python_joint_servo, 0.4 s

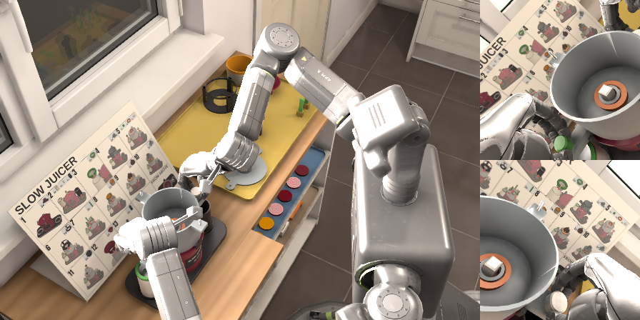R joints 123 32 -108 120 71 -89 110, 467 -118 959, 2 -1 -100, 92 -38 2, 20, tips 15 30 124, 24 66 125, 6 65 125, -10 43 56, -22 42 51. L joints 86 34 -65 97 74 -74 15, 547 67 959, 0 0 -100, -71 71 0, 11, tips 15 -33 123, 24 -58 125, 5 -60 125, -10 -42 56, -22 -42 51. Torso joints 220. Base. Camera 261 667 1957, 8 -67 -74, -99 -13 0
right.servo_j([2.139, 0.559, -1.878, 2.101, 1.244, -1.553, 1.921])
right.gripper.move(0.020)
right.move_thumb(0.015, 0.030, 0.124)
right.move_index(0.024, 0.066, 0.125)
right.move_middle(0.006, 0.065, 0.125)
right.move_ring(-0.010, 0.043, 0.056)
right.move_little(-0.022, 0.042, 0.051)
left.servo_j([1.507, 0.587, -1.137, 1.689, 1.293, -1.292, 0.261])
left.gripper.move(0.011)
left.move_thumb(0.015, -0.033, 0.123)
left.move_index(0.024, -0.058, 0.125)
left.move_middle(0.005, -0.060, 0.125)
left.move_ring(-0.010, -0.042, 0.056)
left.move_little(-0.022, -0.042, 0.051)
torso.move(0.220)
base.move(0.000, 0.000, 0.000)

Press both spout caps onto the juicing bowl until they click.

right.servo_j([2.112, 0.558, -1.892, 2.106, 1.211, -1.544, 1.939])
right.gripper.move(0.005)
right.move_thumb(0.017, 0.052, 0.117)
right.move_index(0.022, 0.056, 0.122)
right.move_middle(0.006, 0.055, 0.121)
right.move_ring(-0.011, 0.042, 0.056)
right.move_little(-0.021, 0.042, 0.051)
left.servo_j([1.487, 0.591, -1.151, 1.688, 1.278, -1.267, 0.258])
left.gripper.move(0.000)
left.move_thumb(0.018, -0.059, 0.113)
left.move_index(0.021, -0.045, 0.120)
left.move_middle(0.005, -0.046, 0.118)
left.move_ring(-0.011, -0.042, 0.056)
left.move_little(-0.021, -0.041, 0.052)
